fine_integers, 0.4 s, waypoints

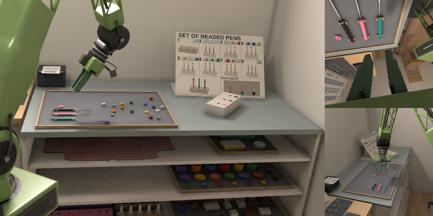R 572 104 117, -41 39 -82, -70 -72 1, 24. Base. Camera -543 -702 579, 86 36 -35, 41 -91 8
57229,10363,11737,-26028,10578,8117,2356,0,0,0

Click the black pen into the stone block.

61730,15656,6637,-23212,12133,9484,2356,4,-6,1
